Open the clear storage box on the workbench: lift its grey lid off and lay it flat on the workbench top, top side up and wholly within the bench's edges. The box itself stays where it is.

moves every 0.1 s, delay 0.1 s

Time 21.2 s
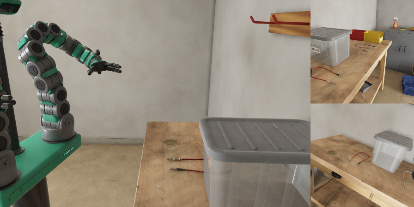C517 R389557441591513539541472413126t500425646i512574647m488574647e294525463 L438557569543507410410507457126t500575645i512426647m488426647e359516617

hold
R509501498500500501500 L507501495
R523502496501500502500 L518502487501499501500
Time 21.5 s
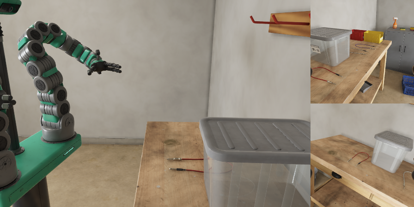C517 R390558440591513539541472413126t500425646i512574647m488574647e294525462 L439557569543507410410507457126t500575645i512426647m488426647e359516618

R536503495501501503500e517496480 L528503480503498503500
R544503494501501503500e524492477 L533503475503498503500e523496493
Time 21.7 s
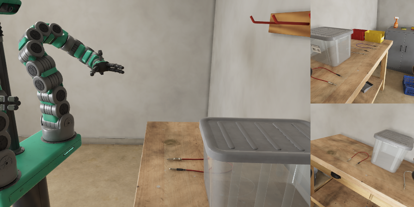C517 R397558439591514539542474413126t500425646i512574647m488574647e297524457 L445558565544509411410506457126t500575645i512426647m488426647e363516618

R547504493501501504500 L536504473503497503500e527496494
R547504493501502504500 L537505473503497503500e527499498
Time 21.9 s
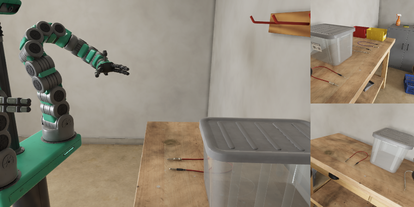C517 R407559438590517540543476413126t500425646i512574647m488574647e303522451 L452559559545512411411505456126t500575645i512426647m488426647e369515617

R547503493501502503500 L536504474503497503500
R547503493501502503500 L536504474503497503500
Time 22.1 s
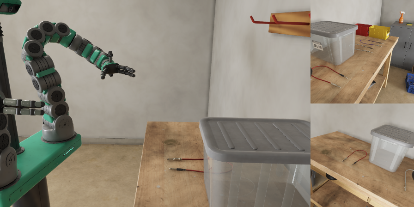C517 R417560436590518539543478412126t500425646i512574647m488574647e308522444 L460560554545515412411504455126t500575645i512426647m488426647e375515618

R547504493501502504500 L536504474503497503500
R548504493501502504500 L537504474503497503500
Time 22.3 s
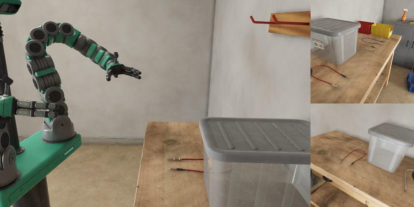C517 R427561434590521539543480412126t500425646i512574647m488574647e314521437 L467561548546518413411503454126t500575645i512426647m488426647e382516618

R549504494501502503500 L538503474503496503500
R550505493501502504500 L539503473503496503500e536498490
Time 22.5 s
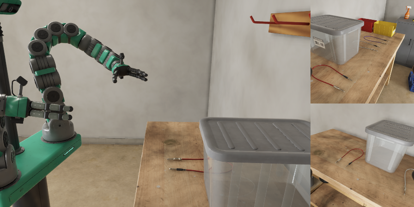C517 R434562433589523539543481412126t500425646i512574647m488574647e318521434 L473562544546520414412502453126t500575645i512426647m488426647e386516618

R552505492501502504500 L540504471503496503500e539498486
R554504492501502504500 L542505471504496503500e541498483
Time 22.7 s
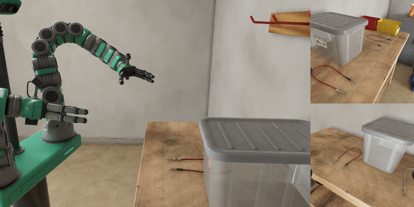C517 R447563431589526539543484411126t500425646i512574647m488574647e332520426 L483563537548524415413501451126t500575645i512426647m488426647e398515614

R554505493501502504500 L542504470504497503500e541498480
R554505491501503504500 L542505470503496503500e540498476
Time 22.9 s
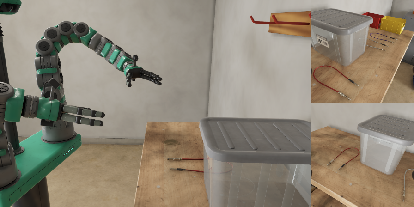C517 R459564429588528538543486411126t500425646i512574647m488574647e343519422 L492564530548528417413500450126t500575645i512426647m488426647e408514610

R554505493502502503500 L542504470503496502500
R554504492502502503500 L543505471503496502500
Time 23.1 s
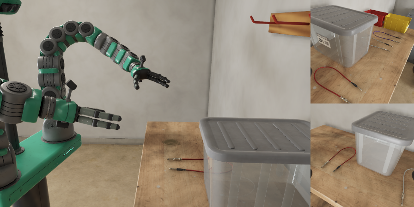C517 R470565428587530538543488411126t500425646i512574647m488574647e354518419 L501565524549531418414499448126t500575645i512426647m488426647e416513604

R554506492501502504500 L542504471503497503500
R554504491501502503500e556498499 L542504471503497503500
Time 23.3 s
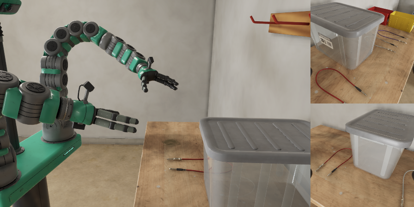C517 R481566426587533538543490410126t500425646i512574647m488574647e366518418 L510566518550534420415499447126t500575645i512426647m488426647e424513596

R554505491501502503500e557501500 L542505471503497503500
R554505491502502503500e555504501 L543503471502496502500
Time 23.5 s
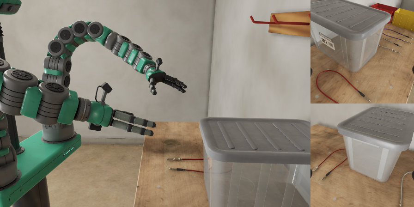C517 R493567424586535537543492410126t500425646i512574647m488574647e378517418 L518567512550537422416498445126t500575645i512426647m488426647e431512587

R554505492502502504500e555506502 L543505470502497502500
R554504492501502503500e555508502 L542503470503497502500
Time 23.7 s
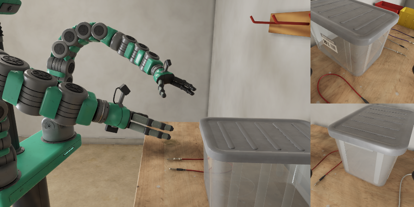C517 R504568422585537537542495409126t500425646i512574647m488574647e390518418 L527568505551540423417497444126t500575645i512426647m488426647e438513579

R555505492501502503500 L543505471503497503500
R554505491502502503500 L542504471502497502500
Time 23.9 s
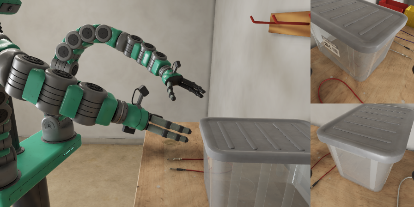C517 R515569420584540537542496409126t500425646i512574647m488574647e402520419 L536569499551543425418497443126t500575645i512426647m488426647e445515569

R555505491502502503500 L544505471502497502500
R554504492501501503500 L543503471502497502500
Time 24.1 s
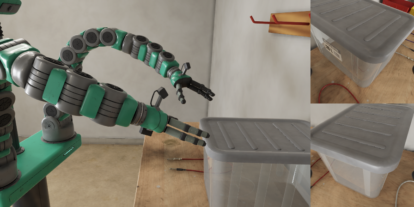C517 R526570418583542537541499409126t500425646i512574647m488574647e413524419 L545570493551546427419496441126t500575645i512426647m488426647e452518562

R554505491501501503500 L542505470503497503500
R550506492501502503500 L539504472502497502500
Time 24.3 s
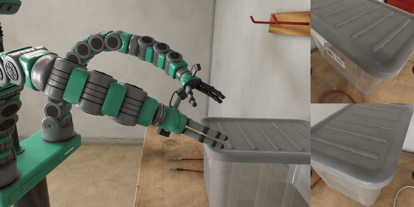C517 R538571417582544537541501409126t500425646i512574647m488574647e424529418 L553571487551549429420496440126t500575645i512426647m488426647e459523555

R544505494502501502500 L534503475501498502500
R540503493502501501500 L531504478501498502500
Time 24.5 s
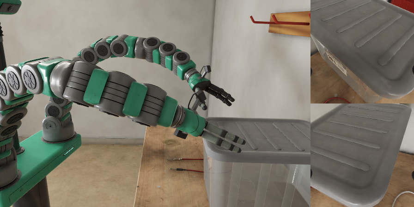C517 R545572416581546537540502409126t500425646i512574647m488574647e429532418 L559572482551551431421496439126t500575645i512426647m488426647e462525552

R535504493501501501500 L528502482501498501500
R529503495501501501500 L524503484e526522492
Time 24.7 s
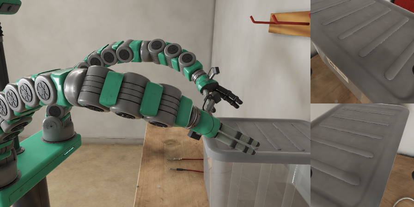C517 R555573414580547537540504408126t500425646i512574647m488574647e441542415 L566572477551553432422495437126t500575645i512426647m488426647e472533549

R519502497 L516502490500499500500
hold
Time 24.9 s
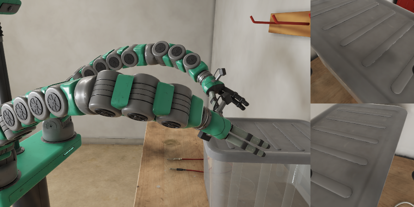C517 R559573413580547537539504408126t500425646i512574647m488574647e446548413 L570573474551553433422495437126t500575645i512426647m488426647e476537547

hold
R500500500500500500500
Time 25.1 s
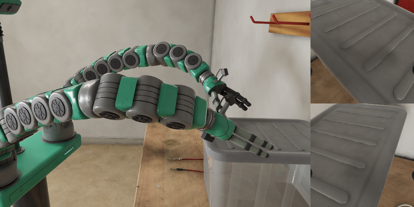C517 R559573413580547537539504408126t500425646i512574647m488574647e446549413 L570573474552553433423495437126t500575645i512426647m488426647e476537547

L501501500
hold
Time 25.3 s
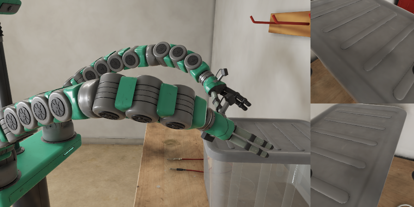C517 R560573413580547537539505408126t500425646i512574647m488574647e446549413 L570573474552553433423495437126t500575645i512426647m488426647e476537547

R500499500
hold
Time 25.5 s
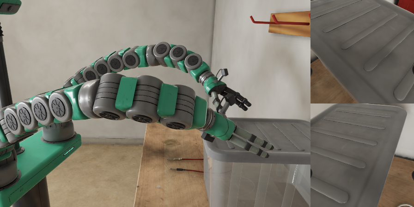C517 R560573413580547537539505408126t500425646i512574647m488574647e446549413 L570573474552553433423495437126t500575645i512426647m488426647e476537547

R501503501 L501503500
R507511505 L506511497
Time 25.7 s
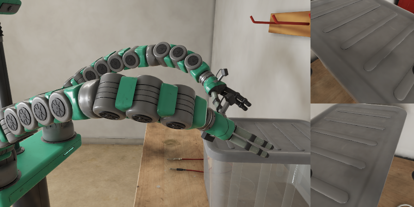C517 R560573413580547537539505408126t500425646i512574647m488574647e446549413 L570573474552553433423495437126t500575645i512426647m488426647e476537547

R512517510 L510518493
R512519513 L511520489
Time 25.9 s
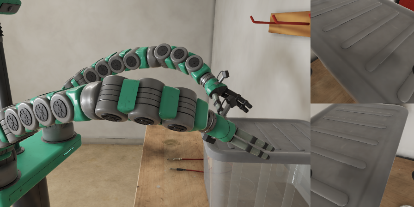C517 R562577416580547537540505408126t500425646i512574647m488574647e448551414 L573577473552553433423495437126t500575645i512426647m488426647e479541546

R509514514 L508514485
R506508515 L504507483
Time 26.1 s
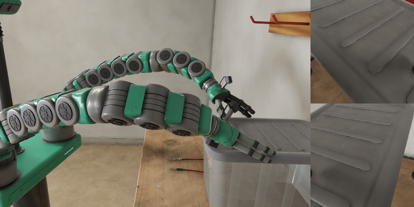C517 R564580419580547537540505408126t500425646i512574647m488574647e450552416 L574580470552553433423495437126t500575645i512426647m488426647e481545544

R503503516 L501503483
R501500515 L500501486
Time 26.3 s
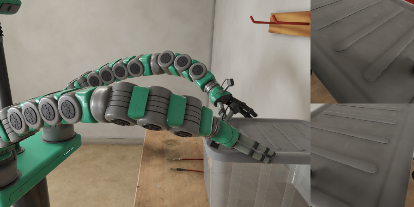C517 R565581422580547537539505408126t500425646i512574647m488576646e450551419 L575581467552553433423495437126t500575645i512426647m488423645e482547542

R501500511 L499500488
R501500508500500499500m500493503 L499499492m500508504
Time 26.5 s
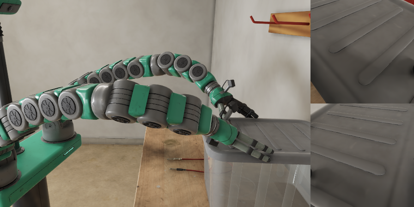C517 R565581423580547536539505408126t500425646i512574647m488581643e450550420 L575581465552553433423495436126t500575645i512426647m488418643e482547541

R501498505500499498500m500489505 L499496495500501498500m500513506
R500493503500499498500m500487506 L499492497499501497500m500516507
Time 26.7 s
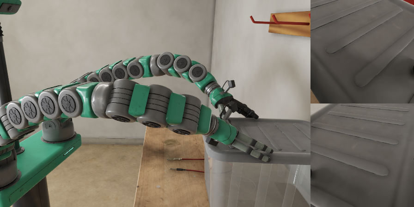C517 R565581424581546536538504408126t500425646i512574647m488583642e449549421 L575581464553553434424496435126t500575645i512426647m488415641e482547540

R500488503500499498500m500484507 L499487497m500519508
R500481502500499498500m500483507 L499482498500502498500m500521508
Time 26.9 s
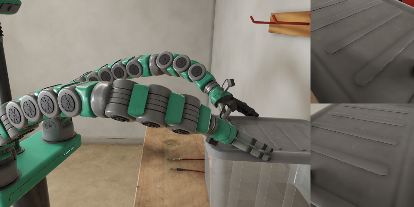C517 R565579424582545536538504408126t500425645i512574647m488583643e448548421 L575579464554552434424497435126t500576645i512426647m488416642e481546540

R501477502m500481507 L499478499m500522508
R501474501m500479508 L498474499m500524509
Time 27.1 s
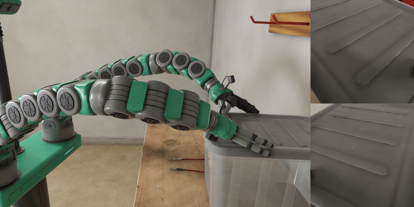C517 R565574423582544536538504408126t500425645i512574647m488582643e448547421 L575574465554551434424497436126t500576645i512426647m488418643e481545540

R501478501m500478508 L499477499m500524508
R500486502m500478508 L498487497m500524508
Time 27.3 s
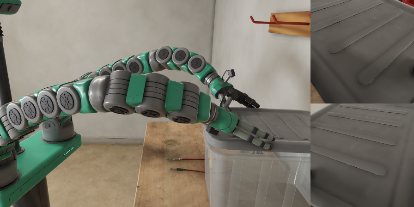C517 R565569423582544535538503408126t500425645i512574647m488580644e449547420 L575570466554551434424498435126t500576645i512426647m488421644e482544541

R500497504500498499500m500478507 Lm500524508
R501500504m500477507
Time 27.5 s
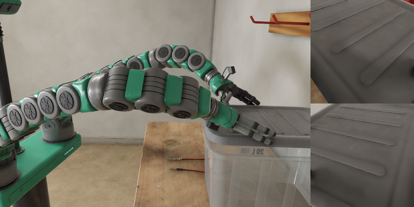C517 R565569423583544535538503407126t500425645i512574647m488579644e448546420 L575569466554551434424497435126t500576645i512426647m488422645e482544541

Rm500476508 Lm500524507
Rm500476508 Lt500499500m500525507
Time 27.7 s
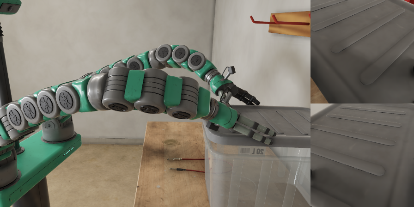C517 R565569422583544535538503407126t500425646i512574647m488578645e448546420 L575569466554551434424497435126t500576645i512426647m488423645e482544541

R500500509m500475508 L497498499
R498500520 L495497509m500526508
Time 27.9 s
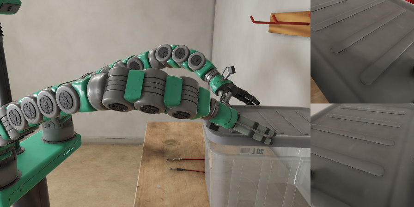C517 R565569423583544535538503407126t500425646i512574647m488578645e448546421 L575569466555551434424498435126t500575645i512426647m488423645e481544541

R495499533m500474507 L491497522t500499501
R491496545m500473507 L487498534m500527508
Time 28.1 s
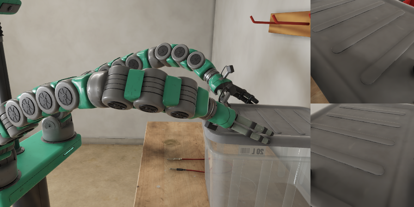C517 R563568428583543535538503407126t500425646i512574647m488578645e446541425 L574569472555551434424498435126t500575645i512426647m488423645e479539545

R489499553 L486497542
R488498559m500473507 L484497547m500527507
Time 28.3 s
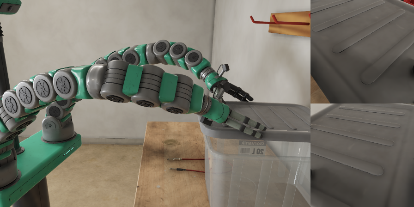C517 R561568435583543535538503407126t500425646i512574647m488576645e444538428 L572568479555551434424498435126t500575646i512426647m488424646e476536547

R487500561m500473507 L484497549m500528507
R487498561m500473507 L484499549
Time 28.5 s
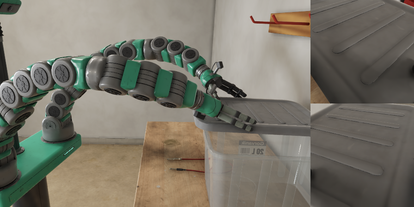C517 R558568448583543535537503407126t500425646i512574647m488576646e439530440 L568568492555551434424498435126t500575646i512426647m488424646e470528557

R487498561500497501500m500472507 L484499549t500500499m500529507
R488499559 L484500549
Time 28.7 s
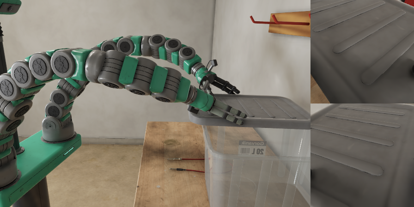C517 R555568460583544535537503407126t500425646i512574647m488576646e436526448 L566568504555551434424498435126t500575646i512426647m488424646e466524565

R487500560500497501500m500471507e491488541 L484499549500502501500t500501499m500529507
R487500560 L484500550t500501500
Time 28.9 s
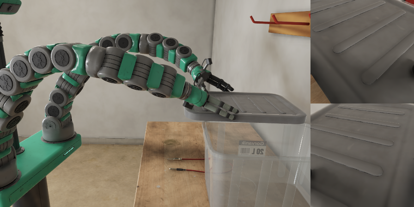C517 R552568471583544535538503407126t500425646i512574647m488576646e434523457 L563568515555551434424497435126t500575645i512426647m488425646e463521573

R487503559m500471508 L484503549m500529507e488493534
R487503559m500471507 L484502549
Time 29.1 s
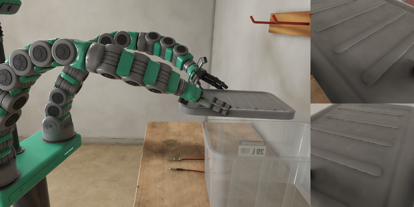C517 R550568479583544535537503407126t500425646i512574647m488575646e432522461 L560568524555551434425497434126t500575645i512426647m488425646e461520577

R487502559 L485503550m500529507
R487507558500497501500 L485506549
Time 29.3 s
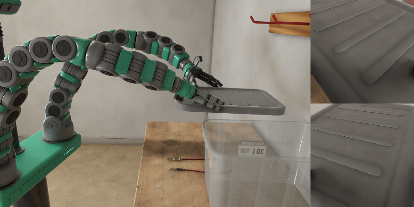C517 R547569492583544535538503407126t500425646i512574647m488574646e429520472 L557569537555551434425497434126t500576645i512426647m488425646e457518588

R487508559m500471507 L485508549
R488510557 L485511548t500499500
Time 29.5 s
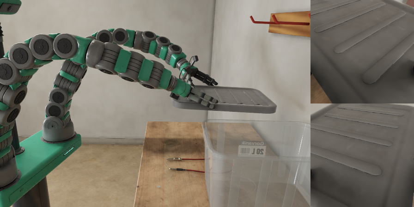C517 R544571504582545535538503408126t500425646i512574647m488574646e427519479 L554571549555551434425497434126t500576645i512426647m488426646e454518597

R487513557 L485514548
R488518556m500472507 L486518547m500529506
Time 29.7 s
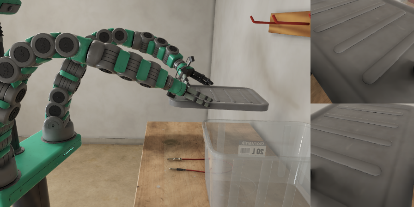C517 R541574514582545535538503408126t500425646i512574647m488573647e425519486 L551574560555551434425497434126t500575645i512426647m488426646e452519605

R489520553e499507525 L487521545
R490523547e502510519 L488524538
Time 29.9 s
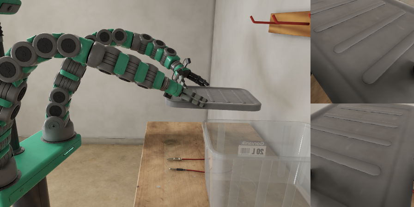C517 R539578524582545535538503408126t500425646i512574647m488573647e425521491 L549578570555551434425497434126t500575645i512426647m488427647e450521613

R491525543e505512514 L489526532m500528506
R493526535e506513515 L491525524t500500501
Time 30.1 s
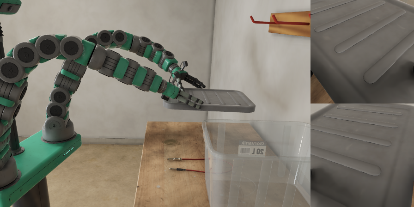C517 R537582530582545535538503408126t500425646i512574647m488573647e425521493 L547582576555551434425497434126t500575645i512426647m488427647e450523616

R494525528m500473506 L493524517m500527506
R496523523 L494524512
